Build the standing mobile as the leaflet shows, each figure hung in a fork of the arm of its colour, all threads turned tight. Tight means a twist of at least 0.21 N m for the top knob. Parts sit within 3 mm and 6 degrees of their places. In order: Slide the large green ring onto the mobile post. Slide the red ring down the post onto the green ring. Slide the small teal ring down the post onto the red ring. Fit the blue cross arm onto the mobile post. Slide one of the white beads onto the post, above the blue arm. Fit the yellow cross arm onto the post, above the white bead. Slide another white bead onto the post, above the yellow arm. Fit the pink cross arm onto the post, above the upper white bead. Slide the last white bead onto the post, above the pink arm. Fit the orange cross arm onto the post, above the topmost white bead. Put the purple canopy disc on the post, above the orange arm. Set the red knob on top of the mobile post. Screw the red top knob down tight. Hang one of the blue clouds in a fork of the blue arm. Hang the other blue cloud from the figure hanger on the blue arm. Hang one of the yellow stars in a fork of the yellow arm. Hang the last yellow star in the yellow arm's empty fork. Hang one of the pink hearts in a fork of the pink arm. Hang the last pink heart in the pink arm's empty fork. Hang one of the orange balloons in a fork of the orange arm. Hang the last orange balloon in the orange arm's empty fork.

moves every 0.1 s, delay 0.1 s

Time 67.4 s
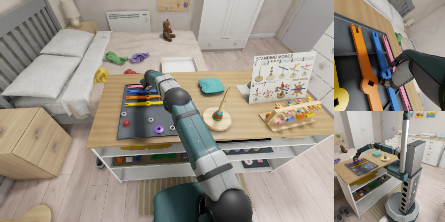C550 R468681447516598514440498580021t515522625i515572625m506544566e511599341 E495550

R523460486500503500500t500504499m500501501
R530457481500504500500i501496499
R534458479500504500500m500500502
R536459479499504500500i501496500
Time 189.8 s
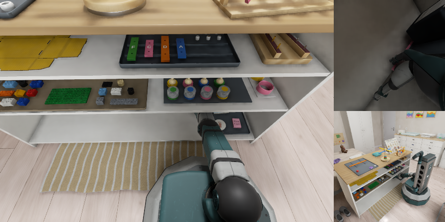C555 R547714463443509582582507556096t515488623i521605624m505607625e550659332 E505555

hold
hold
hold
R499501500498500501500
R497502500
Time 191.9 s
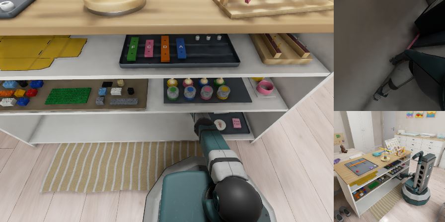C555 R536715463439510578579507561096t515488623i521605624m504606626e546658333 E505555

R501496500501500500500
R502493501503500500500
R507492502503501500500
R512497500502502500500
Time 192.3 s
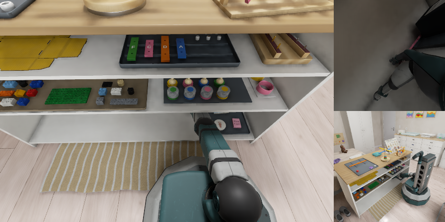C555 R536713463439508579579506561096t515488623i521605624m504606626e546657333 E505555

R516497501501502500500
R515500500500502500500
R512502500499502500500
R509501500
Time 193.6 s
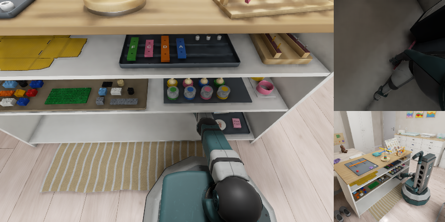C555 R544713464442509581581506558096t515488623i521605624m504606626e549657333 E505555

R499504500498500500500
R500503499
R500502500
R500503500499500501500m500500499
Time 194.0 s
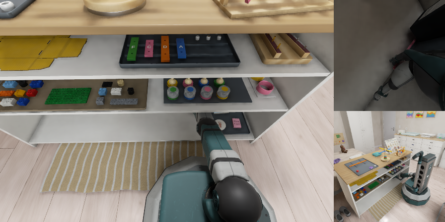C555 R543714464442511580581508558096t515488623i521605624m504606626e549658333 E505555

Rm499500499
R500502499499500500500
R500503499499500500500
R500503500498500500500m497501500
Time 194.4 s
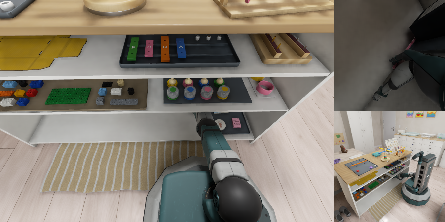C555 R543715464442511580581508558096t515488623i521605624m506606625e549658333 E505555

R500504500
hold
R500504499498500501500m496501500
R499503499
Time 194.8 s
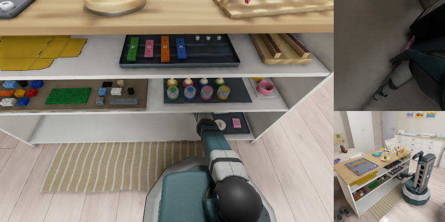C555 R543715464442512580581508558096t515488623i521605624m505605625e549659333 E505555

Rm497502500
hold
R499502500
hold
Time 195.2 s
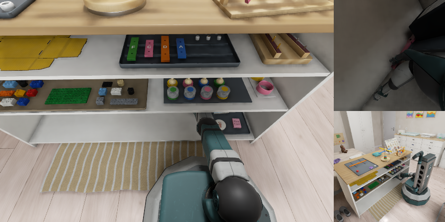C555 R543716464442513580581509558096t515488623i521605624m504606625e549657333 E505555

hold
R497502500
R496502499
R494502499m498503499
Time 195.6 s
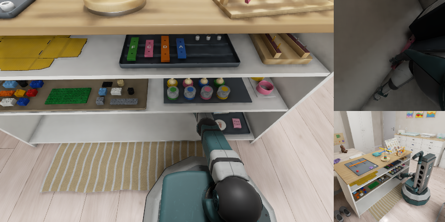C555 R544716464442513580581509558096t515488623i521605624m504605626e549658333 E505555

R492502500499499501500
R491502500
R490501500499499501500
R489501500m497499501
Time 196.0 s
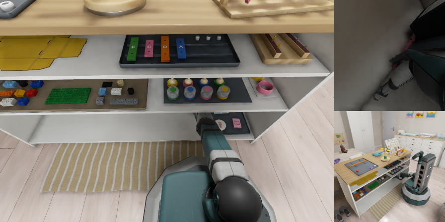C555 R542716464441513580581509558096t515488623i521605624m505609624e548658333 E505555

R490501499500499501500m497498501
R492502499500499501500m498497501
hold
R496501500m498497500
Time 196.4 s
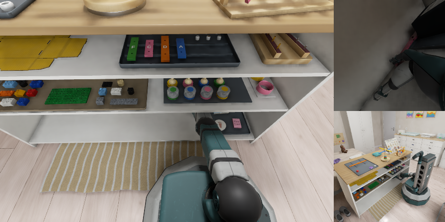C555 R540716463440513579580509559096t515488623i521605624m504608625e547658333 E505555

hold
R497501500m498497500
hold
hold
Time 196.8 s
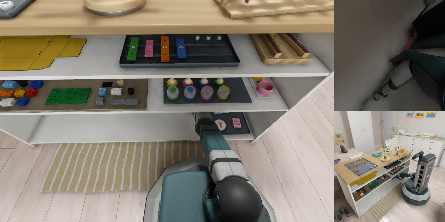C555 R539716464440513579580509559096t515488623i521605624m503606625e547658333 E505555

R498499500500500500500m499499501
R498496500502500500500
R499494500503500499500
R500494501503500497500m501501500
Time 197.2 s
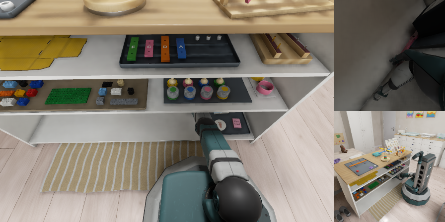C555 R539715463440512579580508560096t515488623i521605624m503605626e547658333 E505555

R502494501503500494500
R504495500503500493500
R510496500503501493500
R516499500502502493500
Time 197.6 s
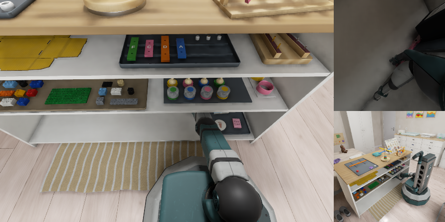C555 R539713464440513579580500560096t515488623i521605624m503606626e547657334 E505555

R521502500500502494500
R522501500500503495500
R518502500499502497500
R513503499498502499500
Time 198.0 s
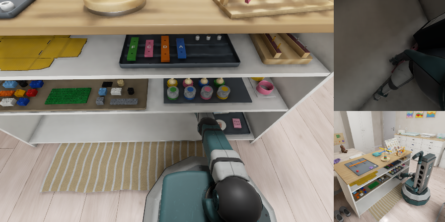C555 R547713464444517581581493558096t515488623i521605624m504606626e550658333 E505555

R508502500
R504502500
R501503500499500500500
hold
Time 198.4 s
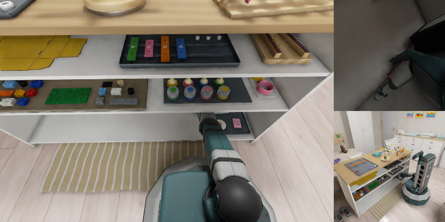C555 R551715464446519582582493556096t515488623i521605624m504606626e552658333 E505555

R500500500
hold
hold
R500500500
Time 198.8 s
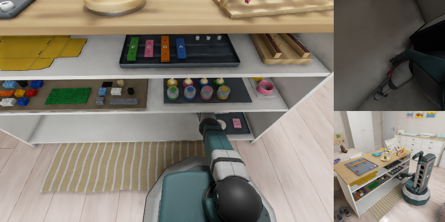C555 R551715464446519582582493556096t515488623i521605624m504606626e552658333 E505555

R500501500499500500500
R500503500
R500502500499500500500
R500503499499500500500
R500501500499500500500
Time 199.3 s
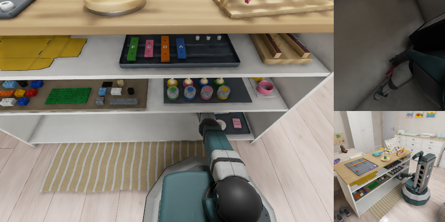C555 R551716464446520581582494557096t515488623i521605624m504606626e552659332 E505555

hold
R500501500499500500500
R500501500
R500501500499500500500
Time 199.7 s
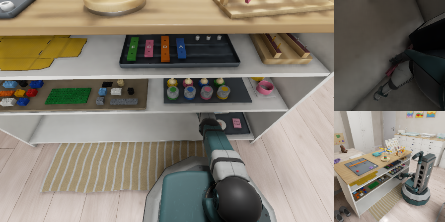C555 R551716464446521581582495557096t515488623i521605624m504606626e552658333 E505555

hold
R500501500
hold
R500502499499500500500
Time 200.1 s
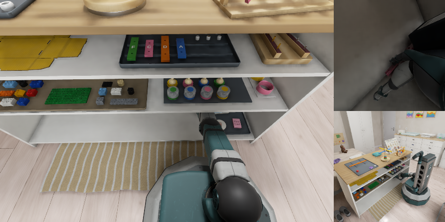C555 R551717464446522581582495557096t515488623i521605624m504606626e552658333 E505555

Rm500501499
hold
hold
R500502500m499500500
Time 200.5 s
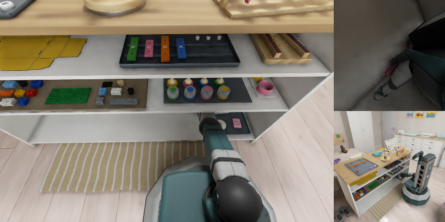C555 R551717463446523581582495557096t515488623i521605624m505607625e552657333 E505555

R500502500499500501500
R499502500
R497502500m498500500
R495502500499499500500m497500500
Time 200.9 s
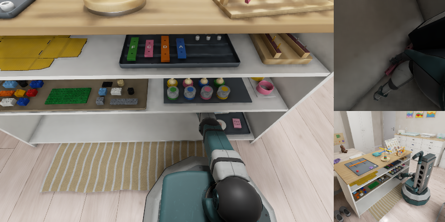C555 R551717464446523581582496557096t515488623i521605624m506607625e552658333 E505555

R493502500m497499501
R491502500
R490502499499499501500m497497501
R490502499499499501500
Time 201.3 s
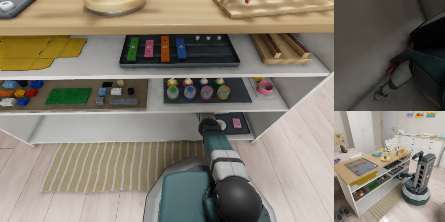C555 R549717464445523580582495558096t515488623i521605624m505609625e551658333 E505555

R491502500m496496501
R493502500499499500500m497496501
R494502500
hold
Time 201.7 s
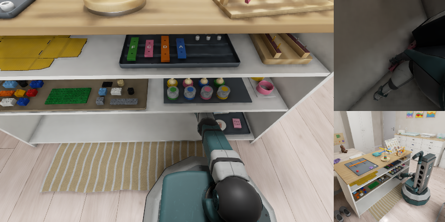C555 R546717463444523579581496559096t515488623i521605624m504608625e550658333 E505555

Rm497496500
hold
hold
R496502499
R494503499499499501500
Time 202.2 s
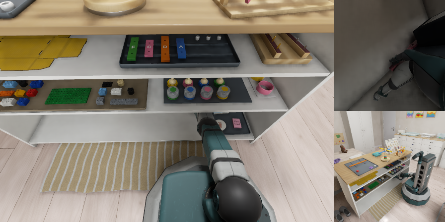C555 R545717464443523579581495559096t515488623i521605624m504606625e550658333 E505555

R493503499m498498500
R493503499
R494503499
R495503500m498498501
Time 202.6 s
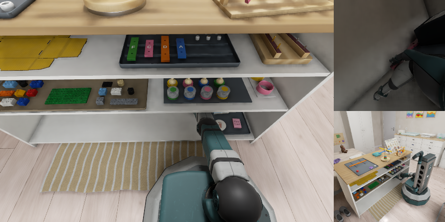C555 R543718463443523579580496560096t515488623i521605624m504606625e549658333 E505555

hold
R498502499499500501500
R498502499
hold
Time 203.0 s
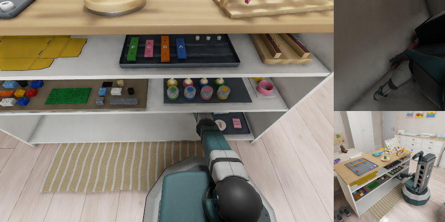C555 R542718463442523578580496560096t515488623i521605624m504606625e549658333 E505555

hold
hold
B498500500
B494500500
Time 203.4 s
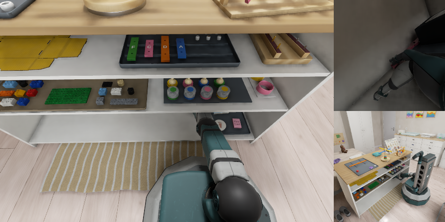C555 R542718463442523578580496560096t515488623i521605624m504606625e549658333 E505555

B491500500
B490500500
B491500500
Rm500501500 B494500500
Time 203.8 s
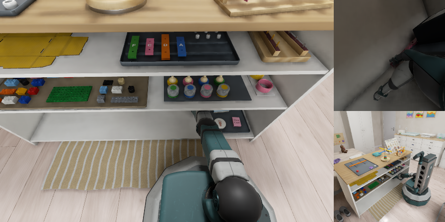C555 R542719463442524578580496560096t515488623i521605624m502604626e548658333 E505555

Rm502502500
hold
Rm501501499
hold
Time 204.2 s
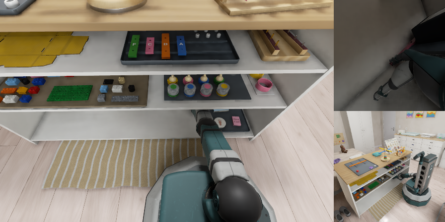C555 R542718463442524578580497560096t515488623i521605624m504606625e548658333 E505555

hold
R500497501501500500500
R501494502503500499500
R503492502504500499500
R506492501504501498500
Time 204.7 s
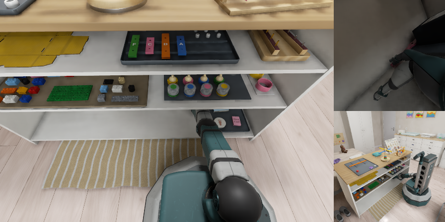C555 R542717464442522579580495560096t515488623i521605624m504606625e548659333 E505555

R513493500504502498500
R519495500503502497500
R524497499502503497500
R525498499501503498500
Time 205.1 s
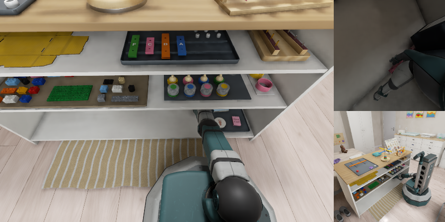C555 R548714464445520581581489558096t515488623i521605624m504606625e550659332 E505555

R523500499500503499500
R518501500
R512501500500502500500
R507502499
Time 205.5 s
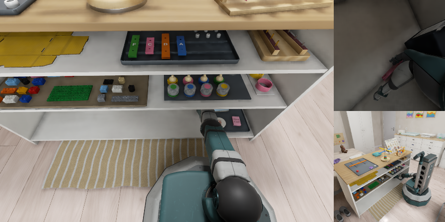C555 R556714464449521583583488554096t515488623i521605624m504606625e554659332 E505555

hold
hold
R500500500499500500500
hold
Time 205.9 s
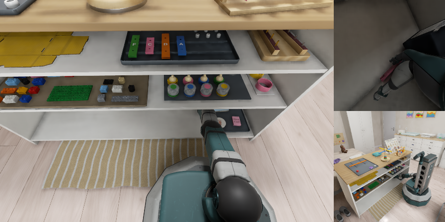C555 R557715463449521583583488554096t515488623i521605624m504606625e554661331 E505555

hold
hold
hold
B502500500
B506500500
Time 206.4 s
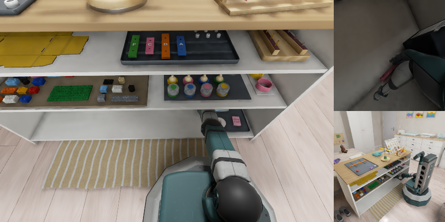C555 R558715463449521583583488554096t515488623i521605624m504606625e554659332 E505555

B510500500
B512500500
B512500500
B511500500
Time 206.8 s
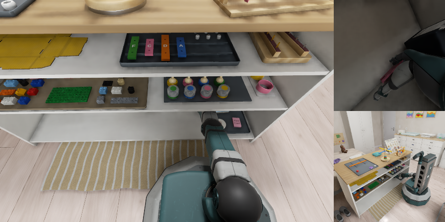C555 R558715464449521583583488554096t515488623i521605624m504606625e554659332 E505555

B508500500
hold
hold
hold
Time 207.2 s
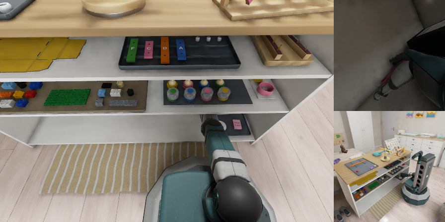C555 R557715463449521583583488554096t515488623i521605624m504606625e554659332 E505555

R500501500
R500503500499500500500
R500504500498500500500
R500503500498500500500
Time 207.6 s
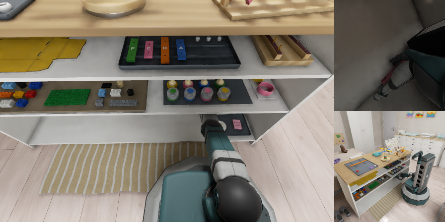C555 R557715463449522583583488554096t515488623i521605624m504606625e554660332 E505555

R500503500498500500500
hold
R500502500499500500500
hold
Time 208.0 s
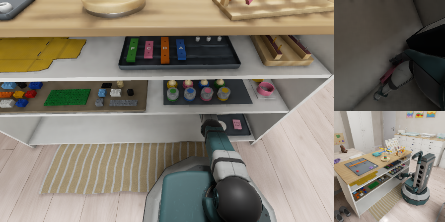C555 R557716463449524583583490554096t515488623i521605624m504606625e554660332 E505555

R500502499499500500500
hold
R500502500
R500502500499500501500m500500501
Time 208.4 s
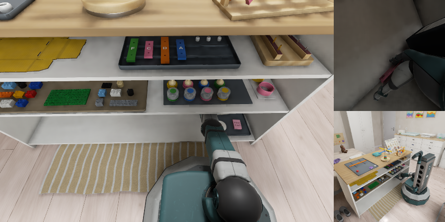C555 R557717463449525582583490555096t515488623i521605624m504606625e554659332 E505555

hold
R500501500
Rm498500500
hold
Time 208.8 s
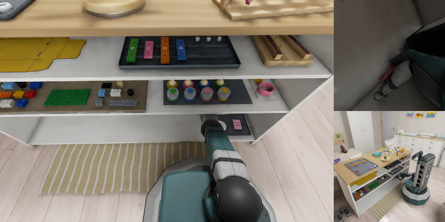C555 R558717463449525582583491554096t515488623i521605624m506607626e554660332 E505555

hold
R500496500502500500500m497500500
R500491500505500500500t500505501i500495501m498494500
R500484501508500499500t500511501i500488501m499488500
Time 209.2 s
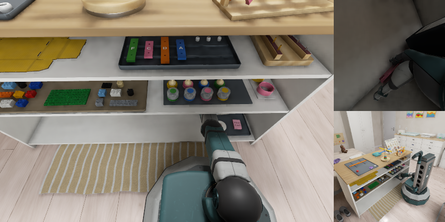C555 R558716463449524583583490554096t515488623i521605624m504606626e554660332 E505555

R499482501509500499500t500513501i500486501
R499478500510500498500t500513500i500489500m501489500
R499477499511500497500t500512500i500489500m500488500
R500475499512500494500t500513500i500489500m500488500
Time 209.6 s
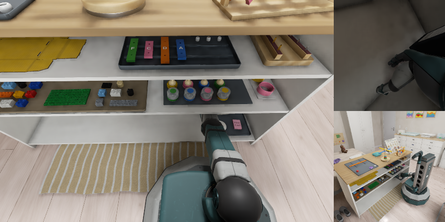C555 R557708464449514585583481553073t515503624i521590626m504593626e554658333 E505555

R499480498511501491500t500513500i500489500m500488500
R500487499507501488500t500512500i500489500m500488500
R500497500502502487500t500510500i500490500m500488500
R500502500499502487500t500503500i500494500m500494500
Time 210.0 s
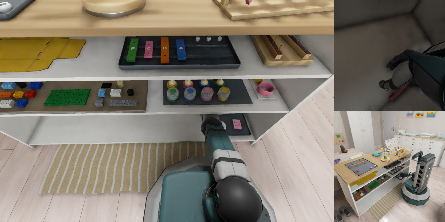C555 R558701463452510587579463548044t515518624i521576626m504577626e554658333 E505555

R500503500499502487500t500502500i500496500m500495500
R500503501499502486500t500499500m500499500
R501505500499502486500t500504499i500495499m500497499
R501503500499502486500t500503500i500499500m500499500
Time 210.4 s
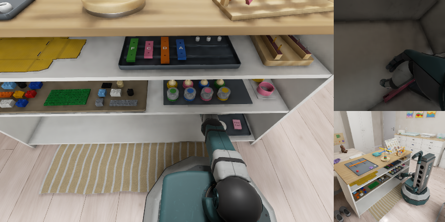C555 R558703464457521588572449547035t515521624i521570626m504571626e554658333 E505555

R501503500499502487500t500505499i500497499m500498499
R501503501498502487500t500501500i500502500m500500501
R501504501498502487500m500501500
R502502501499502486500m500501500
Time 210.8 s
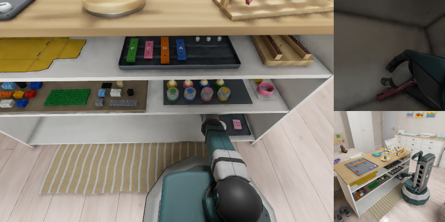C555 R559705464465530589563437546030t515525624i521569625m504570625e554658333 E505555

R502503500499502486500
R502503500499502486500
R502504500498502487500
R502503500498502487500
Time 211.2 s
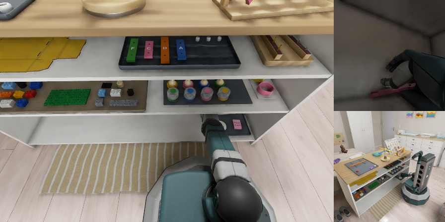C555 R560706464474537589551427545031t515524624i521570625m504571625e555659332 E505555

R502502500499502487500
R502503500499502486500
R503504500498502486500
R503502501498502486500
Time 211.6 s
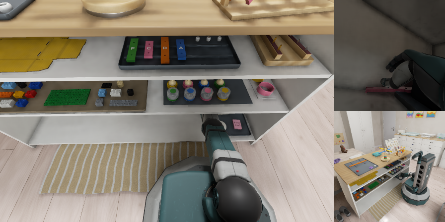C555 R561708464485543589537419546031t515524624i521570625m504571625e555658333 E505555

R503502500499502487500
R503502500499502487500
R503502500499502486500
R503502500498502486500
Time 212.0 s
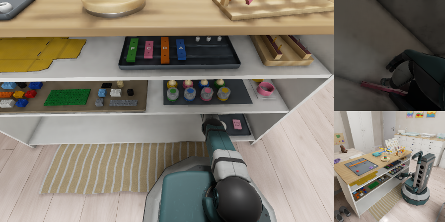C555 R563709464496547588522414547031t515524624i521570625m504571625e555658333 E505555

R503503500498502487500
R503500500499501492500
hold
hold
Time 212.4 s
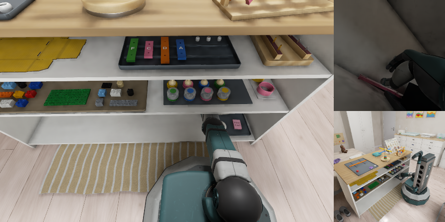C555 R564710464505548587511413548031t515524624i521570625m504571625e555657333 E505555

R500501500500500500500
hold
hold
hold
